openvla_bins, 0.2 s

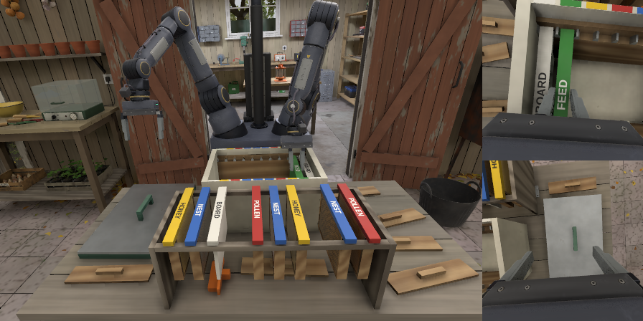R -338 -85 911, 5 98 18, -100 4 6, 110. L 209 26 979, 4 100 9, -100 3 6, 27. Base. Camera 639, -5 -90 -43

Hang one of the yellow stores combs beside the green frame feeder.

128 128 128 128 128 128 255 128 127 127 128 128 128 91 128 128 128
